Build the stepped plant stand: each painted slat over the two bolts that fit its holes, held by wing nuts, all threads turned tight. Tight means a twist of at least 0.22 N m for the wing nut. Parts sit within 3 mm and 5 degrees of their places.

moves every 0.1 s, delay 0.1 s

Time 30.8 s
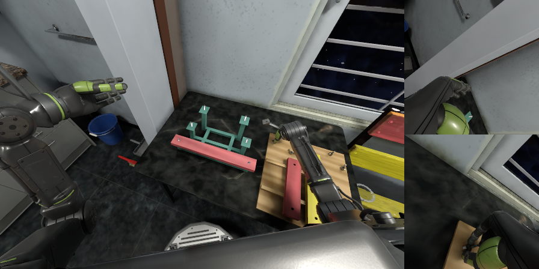C552 R596659367499600500553501585002t515535625i516562626m506544574r490540566l479539560e593614270 L445557342586511549549460423096t515512623i521394624m504394625r487393622l472396602e415613268 E492552

Rt501506498i501495498m500500498r500500499l500500499
Rt501508498i501494498m500500497r500500497l500500497
Rm500500497l501500497
Rt500507498m500500497r500500497
Ri501493498m500500497r500500497l501501498
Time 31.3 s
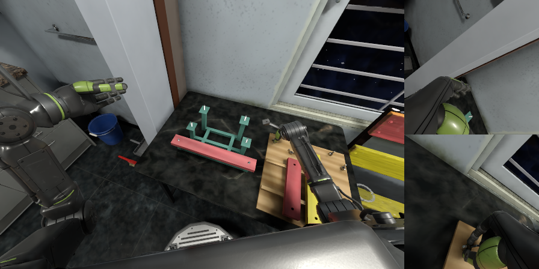C552 R596659367499600500553501585001t515537624i516562625m506544571r490540563l479539557e593614270 L445557342586511549549460423096t515512623i521394624m504394625r487393622l472396602e415613268 E492552

Rm500500497l500500498
Rm500500497r500500497l500500498
Rm500500497r500500497l500500498
R499496499
R499493499m500500497r500501498l500501498
R500487499
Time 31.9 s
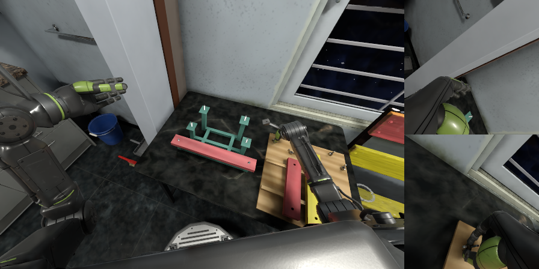C552 R595659367499600500553501585001t515537624i516561625m507544566r490540559l479540553e593614270 L445557342586511549549460423096t515512623i521394624m504394625r487393622l472396602e415613268 E492552

R500480498
R497469495500498500500m500501500r499502499l500501499
R493459491500496500500
R490465489500495500500t499499502i499501502m500499510r500499508l500498507
R493482493500496499500r500498509
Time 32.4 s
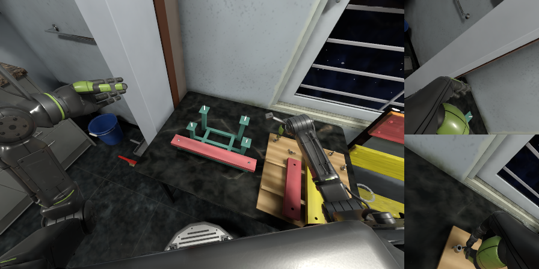C552 R594644365499600500550500587000t515542623i517555624m507545565r490542557l478541552e597612270 L445557342586511549549460423096t515512623i521394624m504394625r487393622l472396602e414613268 E492552

R497495497t500501501i500499501
Rt500502500i500496500
Rt500499500i500497500
R502500502500502500500t500483500i499513500
R505503507500505500500t500483500i499515500
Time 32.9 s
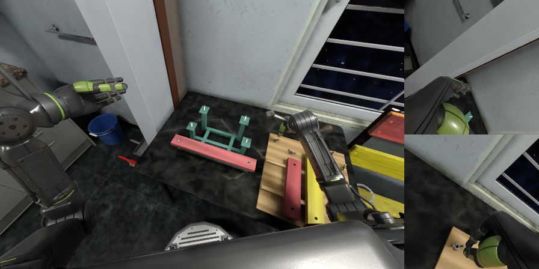C552 R593642364500600500547500588000t515540625i516555626m507543574r490540566l478539559e598611270 L445557342586511549549460423096t515512623i521394624m504394625r487393622l472396602e414613268 E492552

R506509509500509500500
R506515509500512501500
R504518506500510501500
R502516502500506500500
R500510499
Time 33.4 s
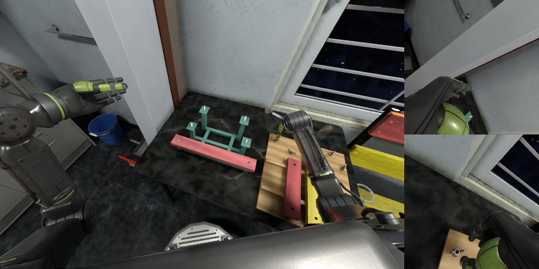C552 R596649368499600500561501579017t515525625i515569626m507543574r490540566l478539559e592613274 L445557342586511549549460423096t515512623i521394624m504394625r487393622l472396602e415613268 E492552

hold
hold
R500499499
hold
R500505499
R500513499500501500500
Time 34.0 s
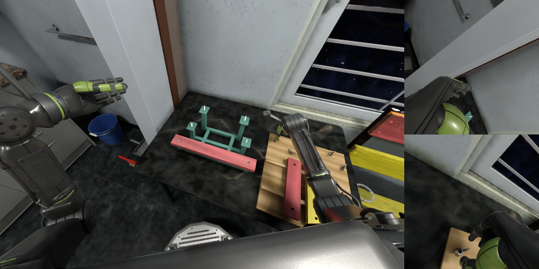C552 R596651368499600500562501579017t515524625i515570626m507543574r490540566l478539559e592614274 L445557342586511549549460423096t515512623i521394624m504394625r487393622l472396602e415613268 E492552

R499518499
R499517500
R500511500
R500504499
hold
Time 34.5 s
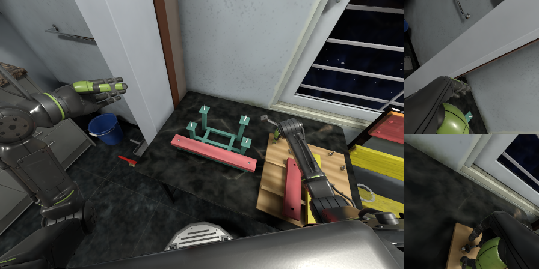C552 R596659368499600499563501578017t515524625i515570626m507543574r490540566l478539559e590615273 L445557342586511549549460423096t515512623i521394624m504394625r487393622l472396602e415613268 E492552

hold
Rt500504500i500496500
Rt500506500i500493500
Rt500506500
Rt500505500i500493500
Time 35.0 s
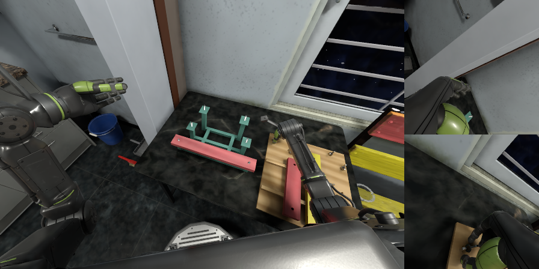C552 R596659368499600499563501578009t515529625i515564626m507543574r490540566l478539559e590615273 L445557342586511549549460423096t515512623i521394624m504394625r487393622l472396602e415613268 E492552

Rt500505500i501493500
Rt500505500i501493500
Rt500505500i501492500
Rt500504499i500494498
Rt501508497i502491496m500500497r500500497l501501498
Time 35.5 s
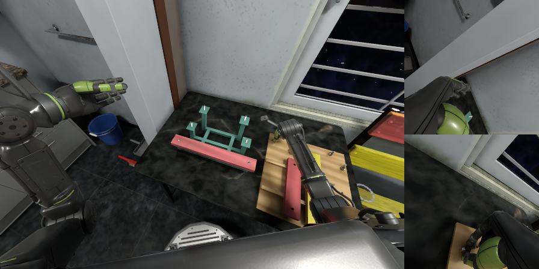C552 R596659368499600500563501578003t515532625i516558627m507543574r490540566l478539559e590615273 L445557342586511549549460423096t515512623i521394624m504394625r487393622l472396602e415613268 E492552

hold
Rt501512497i502490497m500500497r500500497l501501497
Rt501511498m500500497r500500497
hold
Ri501489497m500500497r500500497l500500498
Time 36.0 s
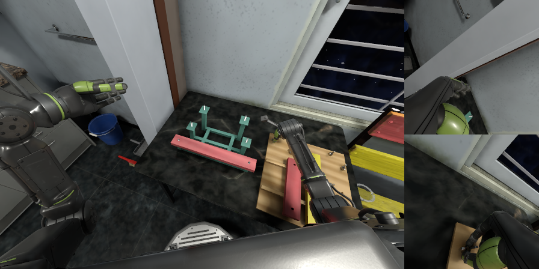C552 R596659368499600500563501578002t515534625i516558626m507543570r490540562l479540556e590615273 L445557342586511549549460423096t515512623i521394624m504394625r487393622l472396602e415613268 E492552

R499497499
R500495499m500500497r500501497l500501498
R500489499
R500483499
R498473496500499500500i501494498m500501498r500501499l500501499
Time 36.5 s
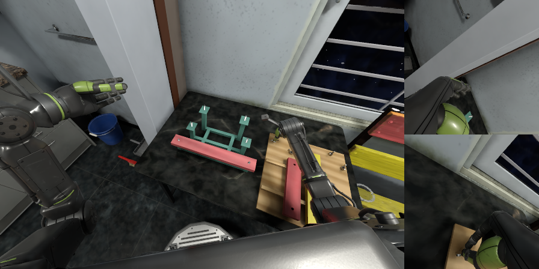C552 R596655368499600499562501578000t516539624i517551625m507543566r490541559l478541553e591615273 L445557342586511549549460423096t515512623i521394624m504394625r487393622l472396602e415613268 E492552

R495461493500497500500t500505498r500501499
R487455487500493500500r500501499
R485466487500492500500
R491485492
hold
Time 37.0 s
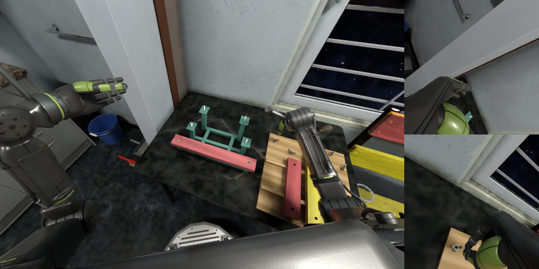C552 R591639364499600500555501583000t515539624i517550625m507544565r490542558l478542553e595613272 L445557342586511549549460423096t515512623i521394624m504394625r487393622l472396602e415613269 E492552

hold
Rt500502500i500498500m500500501l501499500
Rm500500502r500500501l501499501
R500499499r500500502
R504503503500503500500t500499500i500502500m500500503l500500502
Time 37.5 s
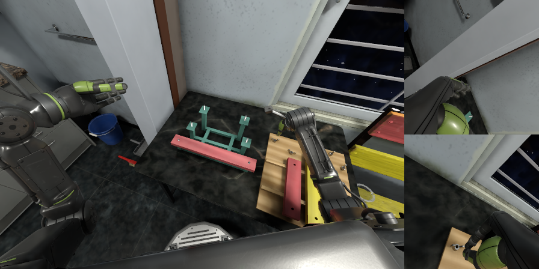C552 R591639364499600499555501583000t515539624i517551625m507544566r490542559l479541553e594613272 L445557342586511549549460423096t515512623i521394624m504394625r487393622l472396602e415613268 E492552

R508508507500506500500t500492500i499511501m500499505r500498503l500500503
R509515509500511500500t500487500i498520501m499500506r500498504l500500503
R508520508500515500500t500487500i498516500m499500506r500499503l500500503
R505521505500512500500t500492500i499509499m500500503r500500502
R502517502501506499500m500500502r500500502
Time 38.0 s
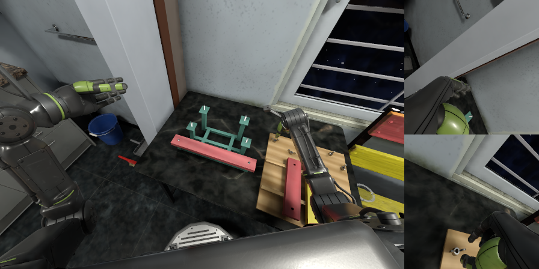C552 R595648368498600499570502571016t515525624i515568626m506544574r490540563l478541557e589614276 L445557342586511549549460423096t515512623i521394624m504394625r487393622l472396602e415613268 E492552

R500509499r500500502l500499501
R500502498500501500500r500500502
R500499499r500500502
Rl501499501
hold
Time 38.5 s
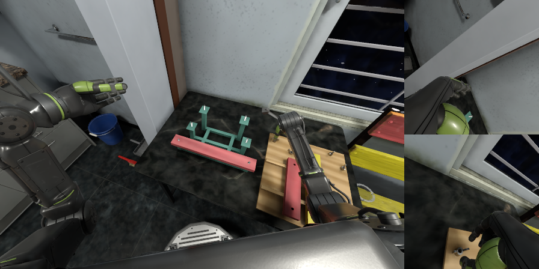C552 R595651368499600499572501570017t515524624i515569625m506544574r490540566l478540559e588615276 L445557341586511549549460423096t515512623i521394624m504394625r487393622l472396602e415613268 E492552

R500506500
R500515500500501499500
R499519499
R499516499
R500509499501500500500
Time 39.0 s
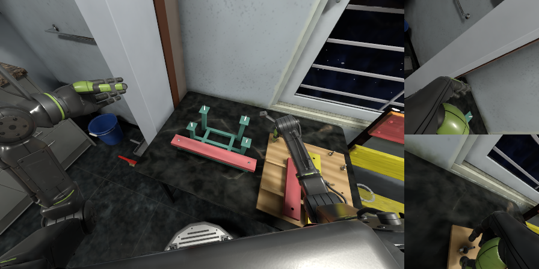C552 R595658368499600499572501569017t515524624i515569625m506544574r490540566l479539559e586616275 L445557341586511549549460423096t515512623i521394624m504394625r487393622l472396602e415613268 E492552

hold
hold
hold
R499499499t500505500i500496500
hold
Ri500496500
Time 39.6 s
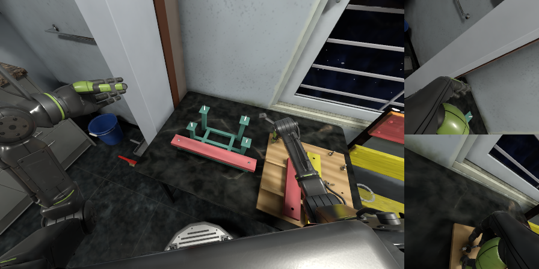C552 R595659368499600500572500569013t515528624i515566625m506544574r490540566l479539559e586616275 L445557341586511549549460423096t515512623i521394624m504394625r487393622l472396602e415613268 E492552

Rt500504500i500495500
Rt500504500
Ri501495500
Rt500504500i501495500
Rt500504500i501495500
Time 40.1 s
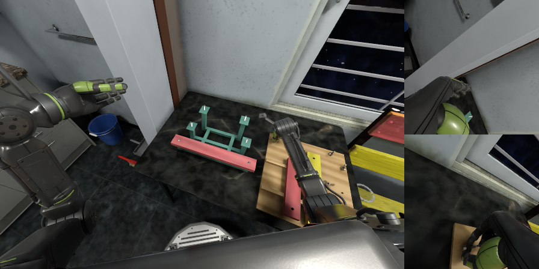C552 R595659368499600500572500569004t515532624i516560626m506544574r490540566l479539559e586616275 L445557341586511549549460423096t515512623i521394624m504394625r487393622l472396602e415613268 E492552

Rt500502500i500497500
Rt500503499i500496499m500500499r500500499
Rt501507497i501493497m500500497r500500497l500500498
hold
Rt500509498i501492498m500500497r500500497l501500497
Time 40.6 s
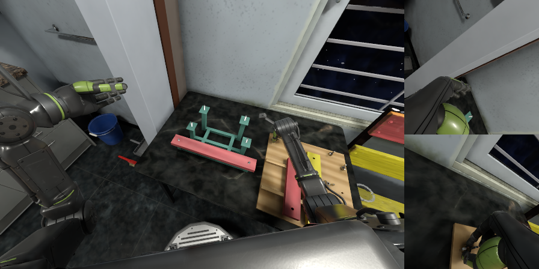C552 R595659368499600500572500569002t516534624i516558625m506544572r490540564l479539558e586616275 L445557342586511549549460423096t515512623i521394624m504394625r487393622l472396602e415613268 E492552

Rt500508498m500500497r500500497
Rm500500497r500500497l501501498
Rm500500497r500500497l500500498
R500497500
R500494500m500500497r500501498l500500498
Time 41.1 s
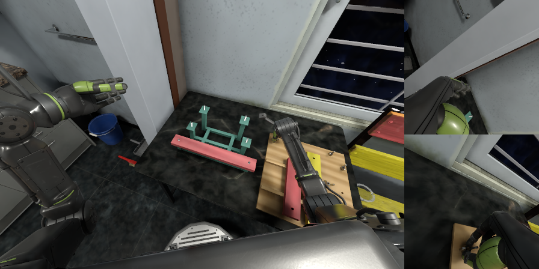C552 R595659369499600500572500569001t515535624i516557626m506544568r491540560l479539554e586616275 L445557342586511549549460423096t515512623i521394624m504394625r487393622l472396602e415613268 E492552

R500488499
R499482498t500502500i500498499m500500497r499501498l500501499
R497469496500498500500t500502500r499501499l500501499
R494460491500496500500t500498502i500501502m500499508r500499507l500499506
R494470492t500500502i500500502m500499509r500499508l500499507
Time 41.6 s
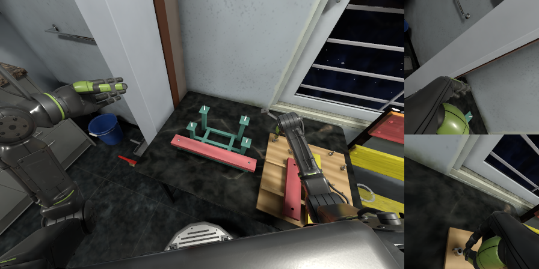C552 R594646367499600500570500571000t515539623i517553625m506544566r490541560l479540554e589615275 L445557341586511549549460423096t515512623i521394624m504394625r487393622l472396602e415613268 E492552

R497488495500498500500t500501501i500498500m500500508
Rt500505500i500497499
Rt500504499i501495499
Rt501507497i502491497m500500498r500500498l501500498
R500498501500503500500t501504498i501494498
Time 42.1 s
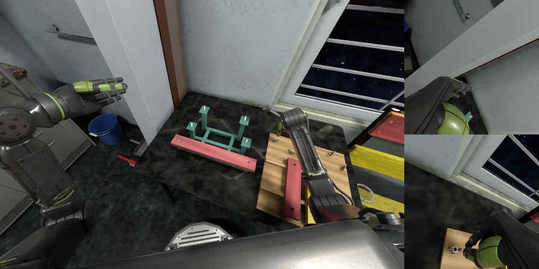C552 R593644366499600500569500572000t515540625i517552626m506544574r490540566l478539560e589615275 L445557342586511549549460423096t515512623i521394624m504394625r487393622l472396602e415613268 E492552

R502499503500507500500t500495499i499505500m500500499r500500499l500500499
R502503504500513500500t500487500i498516500m500500501r500500501l500500501
R502509504500518500500t500485500i498518500m500500502
R501514503500516500500
R501516501500510500500
